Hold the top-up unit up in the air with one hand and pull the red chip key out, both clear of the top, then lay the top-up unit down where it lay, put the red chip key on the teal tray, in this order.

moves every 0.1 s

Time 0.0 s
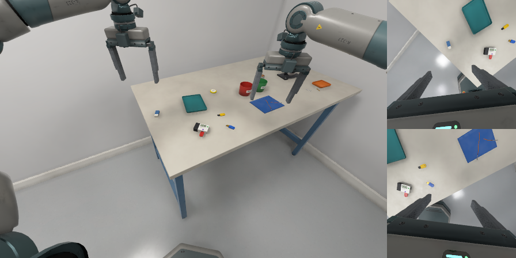C545 R579587379500600500599500483128e624532308 L449571390500600500599500484128e390516329

R500499499500500500468 L500499499500500500460
R495501499 L502502496501501499460
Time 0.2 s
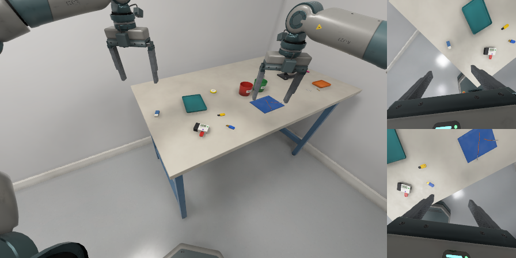C545 R579587379500600500599500483097e624532308 L449571390500600500599500484107e390516329

R487505499499501500500 L505506493503504499460
R472512500497502501500 L510513487507508497460
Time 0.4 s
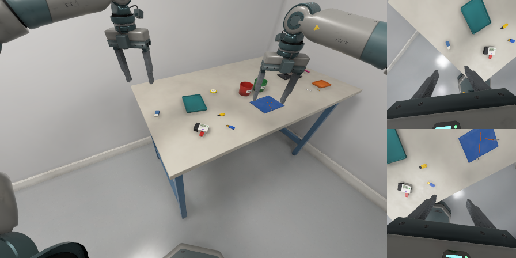C545 R576588379500600499599500483096e624532309 L449572389501600501598499482068e389516329

R457518501495503501500 L516520481510512496460
R445524502494504502500 L520525476512514494485
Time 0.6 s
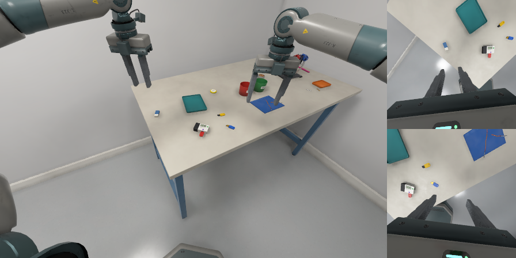C545 R569591379499600496598500481096e620534311 L452576386503600507597499475038e386518327

R439526502493504502500 L523529473513516493500
R437528502493505502500 L524530472514517493500
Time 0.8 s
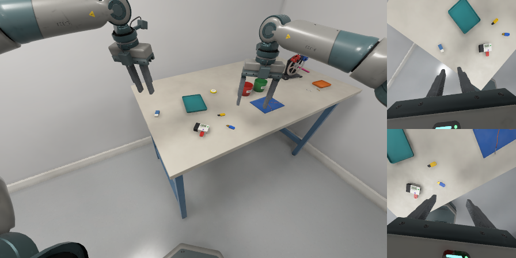C545 R560595380498600492598500479096e614536316 L456581382508599514594497466038e381521325

R437528502493505502500 L525530470514517493500
R437528502494505502500 L526530470515518492500e476520487
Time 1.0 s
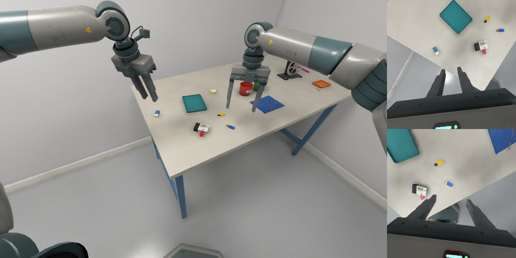C545 R550600380497599488597500476096e606539320 L460586378513597521590497457038e377524323

R436528502494504502500 L527530470514518492500
R436529502494504502500 L526528470514517492500
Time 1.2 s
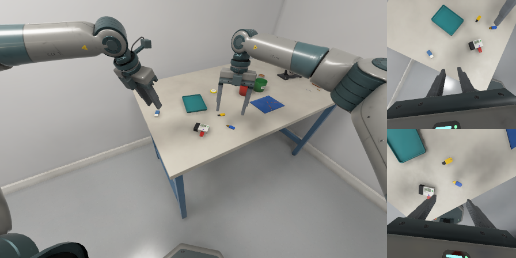C545 R539605381496599484596500474096e598542324 L464591373519594528586498448038e374527321

R437529502494504502500 L525526471513516493500
R440529502494505502500 L521522475511514494500
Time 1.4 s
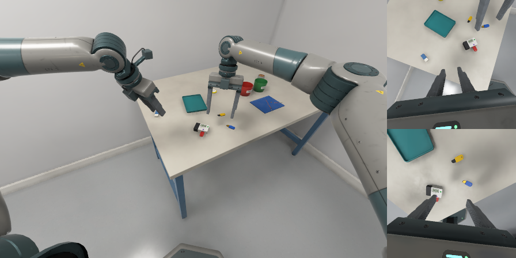C545 R529609382494598481596500471096e589545327 L468595369525591533581499441038e371531319

R443528501494504502500 L516517481508511496500
R452524501495504502500 L511510487505507497500
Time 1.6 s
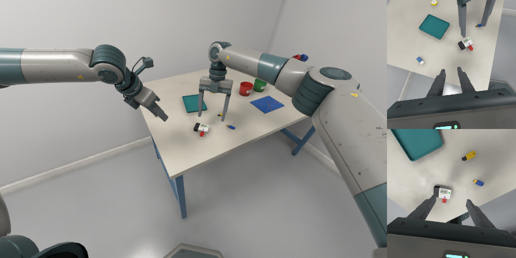C545 R520614382493597477595500469096e580548330 L470598366529589535577500436038e369533319

R463518500
R477511500498502501500
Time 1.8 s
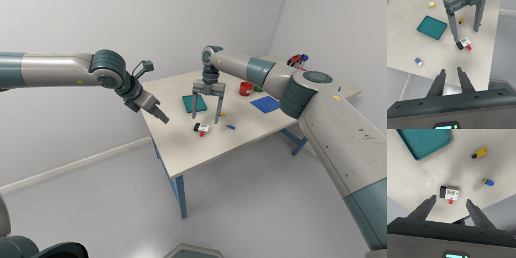C545 R514617382492597475595500468096e572551331 L471599365531588536576500435038e369535318

R488505499 L502499498
hold
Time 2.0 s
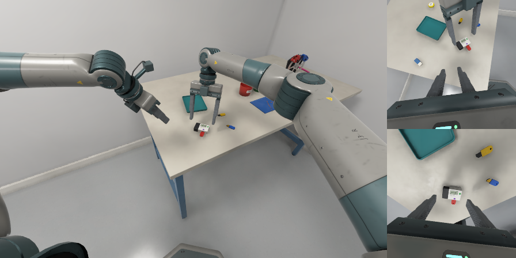C545 R512618382492596474594500467096e569552331 L471599365531588536576500435038e369535318

hold
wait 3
R502498498 L501499498
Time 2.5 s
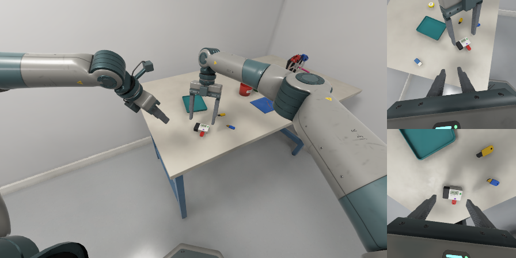C545 R512618383491596475594500467096e569552331 L471599365531588536576500435038e369535318

L502498498
hold
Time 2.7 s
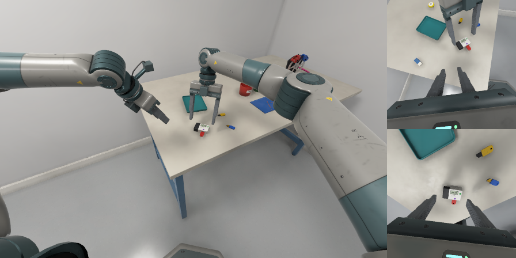C545 R512618382491596475594500467096e569552331 L471599365531588536576500435038e369535318

R501498498
hold
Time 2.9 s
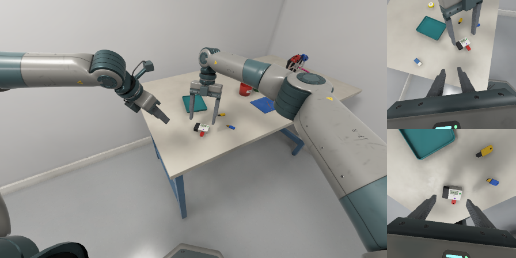C545 R512618382491596475594500467096e569552331 L471599365531588536576500435038e369535318

hold
R501507498
R501516498
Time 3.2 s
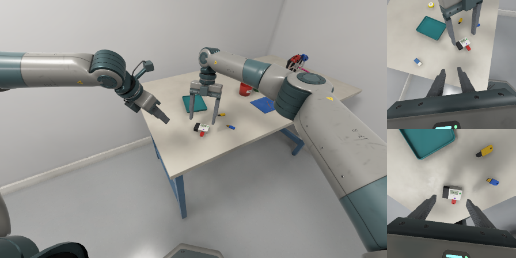C545 R512618382491596475594500467096e569552331 L471599365531588536576500435038e369535318

R502526498
R501529498
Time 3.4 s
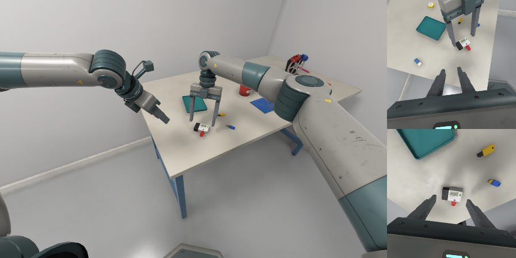C545 R512622382492596475594500467096e569554331 L471599365531588536576500435038e369535318

R501526498
R501519499
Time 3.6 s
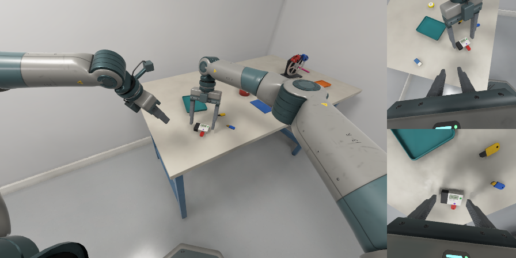C545 R512627382491596474594500467096e569557331 L471599365531588536576500435038e369535318

R501512499
hold
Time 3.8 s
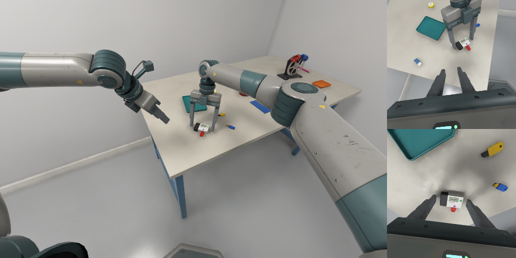C545 R512629382491596474594500467096e569559331 L471599365531588536576500435038e369535318

hold
hold
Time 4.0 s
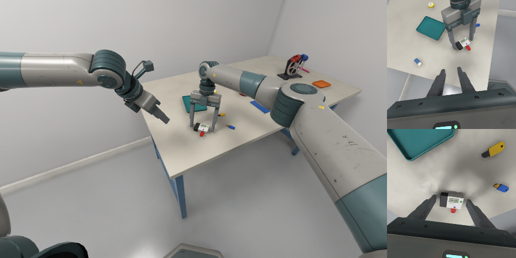C545 R512630382491596475594500467096e569559331 L471599365531588536576500435038e369535318

R501499498500500500460
R501499498500500500460
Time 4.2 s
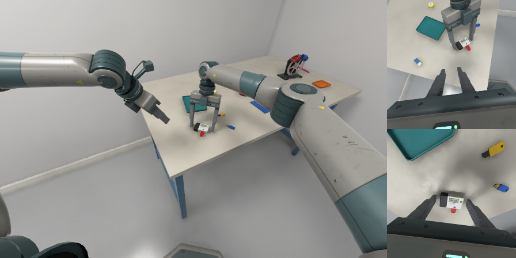C545 R512630382491596475594500467091e569559331 L471599365531588536576500435038e369535318

R501499498500500500460
R501499499500500500490
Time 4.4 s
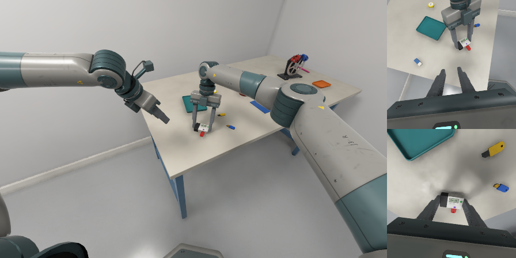C545 R512630382491596475594500467070e569559331 L471599365531588536576500435038e369535318

R501497499500500500490
R501490499500500500490
R499479499501501500500
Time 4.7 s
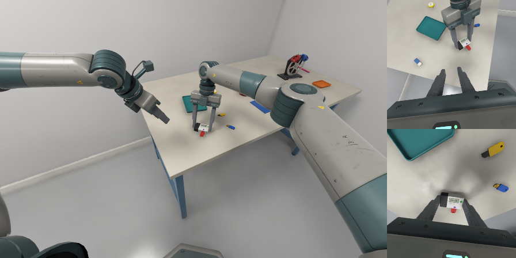C545 R512630382492596474594499467070e569559331 L471599365531588536576500435038e369535318

R492464498501505500500
R483454498502510500500e491472502
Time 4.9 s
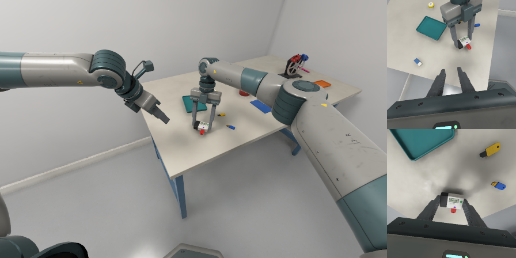C545 R512625382491596475594500465070e570556331 L471599365531588536576500435038e369535318

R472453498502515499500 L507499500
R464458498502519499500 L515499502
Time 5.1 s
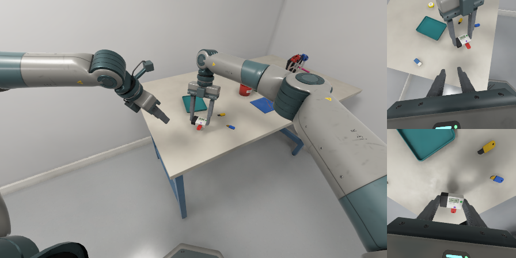C545 R508617382490597477591500459070e568551331 L472599365531588536576500435038e369535319

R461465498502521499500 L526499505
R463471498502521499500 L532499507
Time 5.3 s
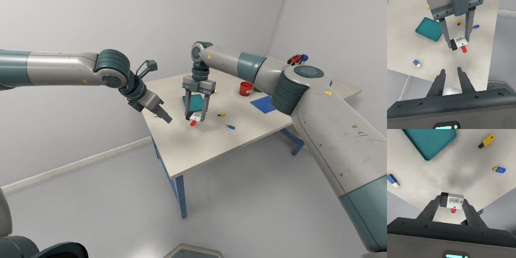C545 R501611382488597479586499449070e565547331 L475599366531588536576500435038e372534321

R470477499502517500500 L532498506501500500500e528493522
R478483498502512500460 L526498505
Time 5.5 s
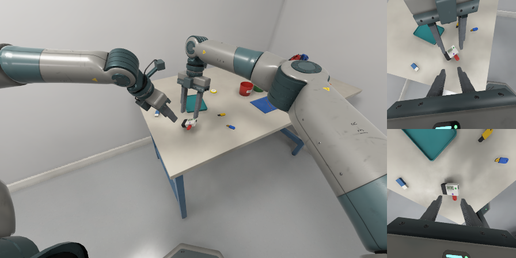C545 R496607382487597482580499439060e562544331 L480599367531588536576500435038e377533325

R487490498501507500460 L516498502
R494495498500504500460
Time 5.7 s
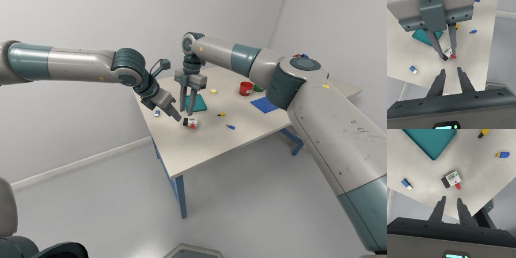C545 R493605382486598483576500436021e560543331 L483599368531588536576500434038e380532327

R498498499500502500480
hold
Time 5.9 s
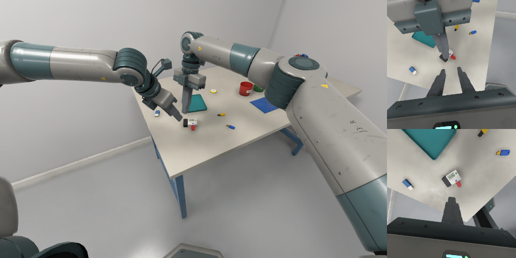C545 R492605382486598483575499434000e560543331 L484599368531588536576500435038e380532328

hold
R502499500501497500540 L493493496501500499500
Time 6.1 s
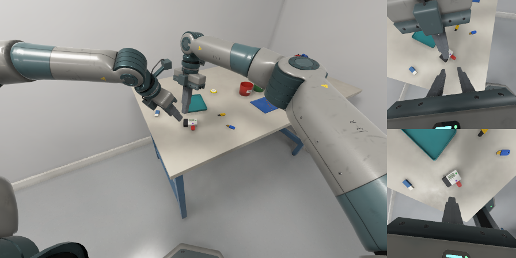C545 R492605382486598483575500434000e560543331 L484599368531588536576500435038e380532328

R503499502502493500540 L484489494502500499500
R504499504503487499540 L469487490503500498500
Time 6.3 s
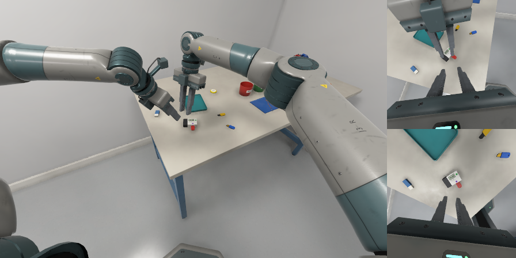C545 R492605383487598484578500437040e559543331 L481597367532587537576500435038e378532326

R505499506504483498540 L459490487504501497500
R507500508505479498540 L460497488504501497500
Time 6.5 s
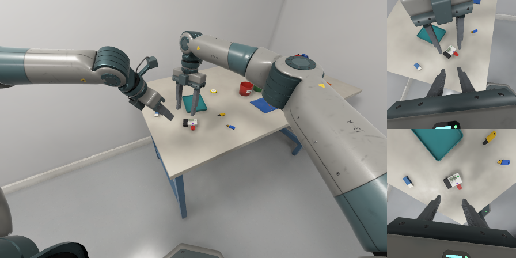C545 R493605384489598485584501445080e558543331 L474595365534586539575500434038e371533320

R507502509505477498528 L468504490503500497500
R507504510505477498500 L482506493
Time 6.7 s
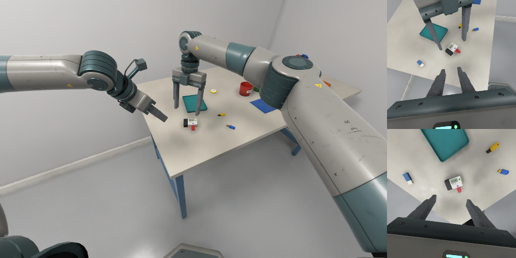C545 R495605386492599486590501457096e557543331 L469596364535584541575500434038e365536315

R508508511506477498500
R508512511506477498500
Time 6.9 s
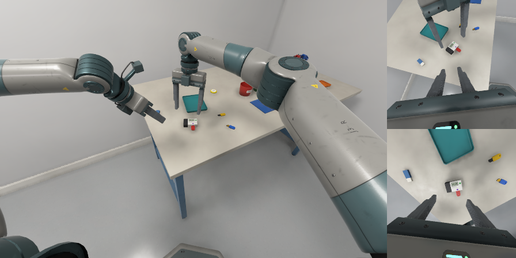C545 R496607388495599488595501469096e555543331 L468597363536584541575500434038e363537313

R507517510506476498500
R506523509505477498500
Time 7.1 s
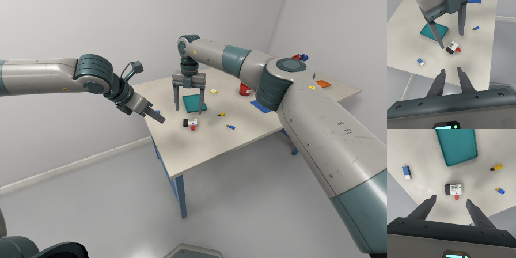C545 R496610390497600491598501482096e554544331 L468597363535584541575500434038e363538312

R506526508505479499500
R505524507504484499500
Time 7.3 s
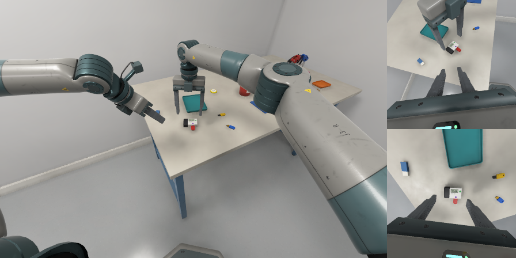C545 R497614391499600493600501493096e554546331 L468597363535584541576500434038e363538312

R504518505504488499500
R503510502
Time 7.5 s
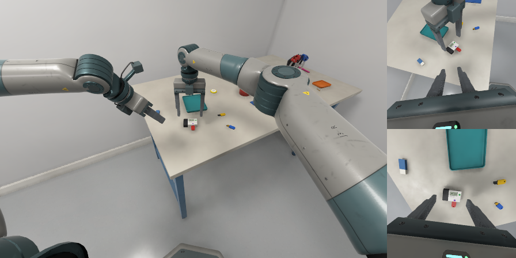C545 R498617392500600495600500500096e554548331 L468597363535584541576500434038e363538312

hold
hold
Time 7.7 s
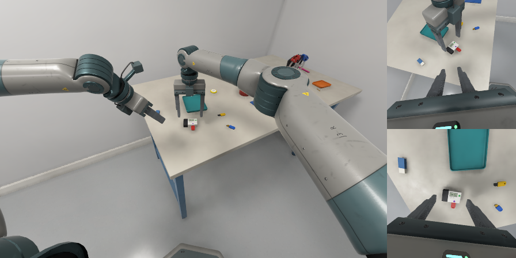C545 R498618392500600495600500502096e554549331 L468597363535584541576500434038e363538312

hold
R501508499
R501517499
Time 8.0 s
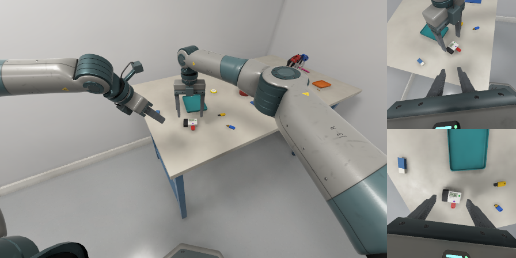C545 R498619393500600495600500501096e554549331 L468597363535584541576500434038e363538312

R500526499
R500529499
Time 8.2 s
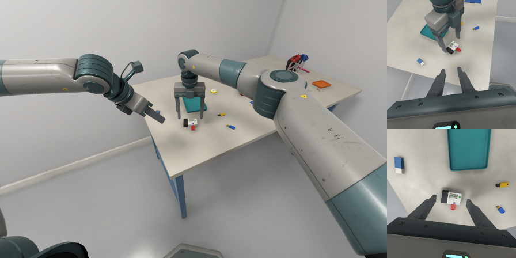C545 R498623393500600495600500501096e554551331 L468597363535584541576500434038e363538312

R500526498500499501500
R501520498
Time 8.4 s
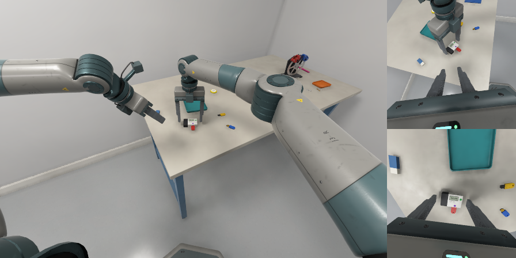C545 R498627393500600495600500502096e553554331 L468597363535584541576500434038e363538312

R502512498
R501506499500500500500
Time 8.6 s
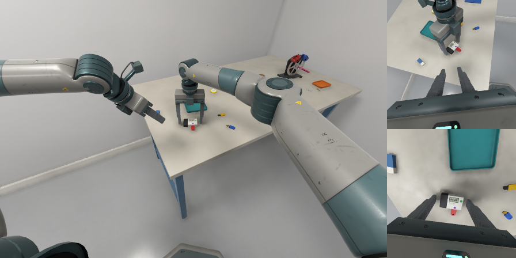C545 R498630392500600495600500502096e554556331 L468597363535584541576500434038e363538312

R501502499
hold
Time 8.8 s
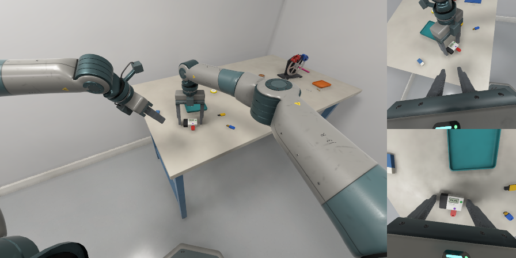C545 R498631393500600495600500502096e553556331 L468597363535584541576500434038e363538312

hold
R501499499500500500460
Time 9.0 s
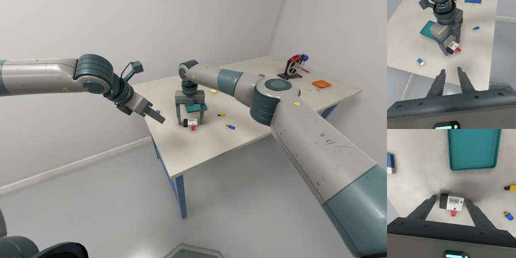C545 R498631393500600495600500502096e553556331 L468597363535584541576500434038e363538312

R501499499500500500460
R501499498500500500460
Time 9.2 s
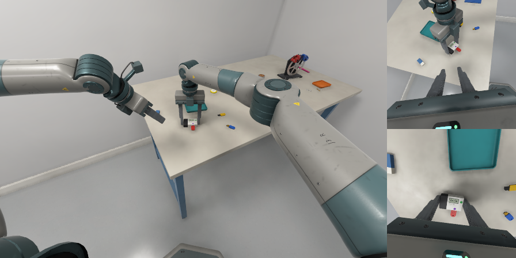C545 R498631393500600495600500502070e553556331 L468597363535584541576500434038e363538312

R501498498501500500490
R501497498501500500490
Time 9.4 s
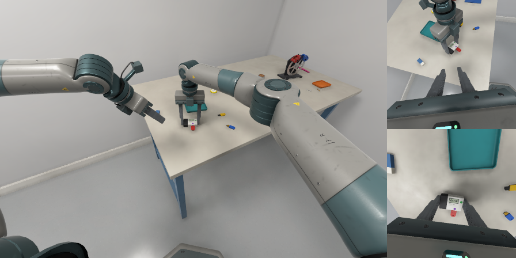C545 R498631393500600495600500502070e553556331 L468597363535584541576500434038e363538312

R501488499500500500490
R500477498500501500500
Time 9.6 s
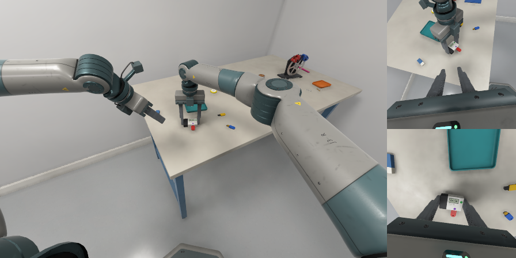C545 R498630393500600495600500502070e554556331 L468597363535584541576500434038e363538312

R497464495499507501500
R495458490498513501500
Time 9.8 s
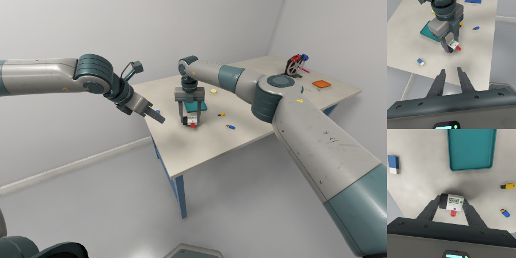C545 R498626392500600495600500500070e554553331 L468597363535584541575500434038e363538312

R493461487497520501500
R491469485497523501500
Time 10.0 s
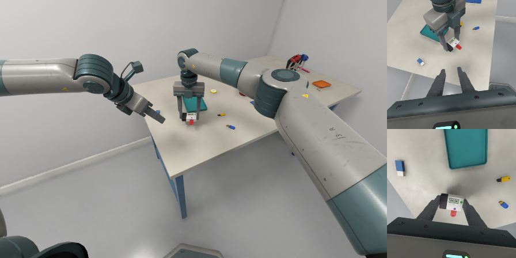C545 R497619391499600494600501490070e555549331 L468597363535584541575500434038e363538312

R490477484497525501500
R489481484496525501500 L502499500
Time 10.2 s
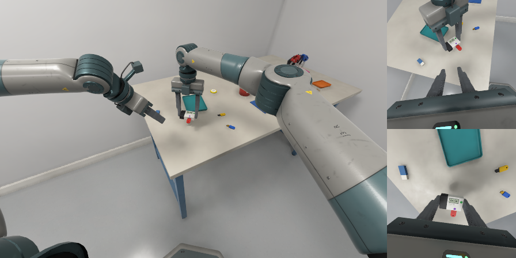C545 R495615389497600493597501477070e555547331 L468597363535584541575500434038e363538312

R489482484496526502500 L508499501
R489482484496526502500 L515499503
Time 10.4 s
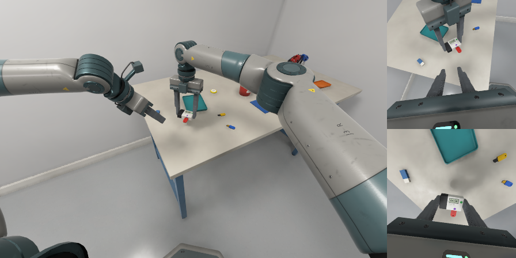C545 R493612386496600491593501463070e556546331 L468597364535584541576500434038e363537313

R490482484497525502500 L525499505e521492521
R491484485497523501500 L533499507
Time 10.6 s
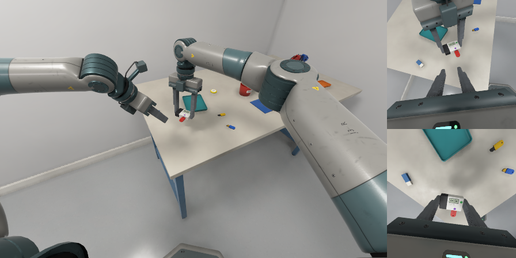C545 R491610384493599490587501450070e557544331 L471597364535584541575500434038e366537316

R493487488497519501500 L532499506
R494490491498514501500 L526499505
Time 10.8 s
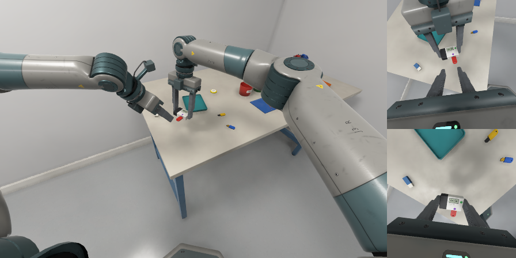C545 R489607382492599490580500440070e558543331 L477597366535584541575500434038e371535320

R497493494 L515499502
hold
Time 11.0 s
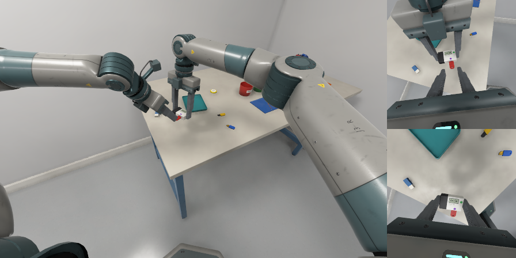C545 R489606381491599489576500435070e558542331 L480597366535584540576500435038e373534322

hold
hold
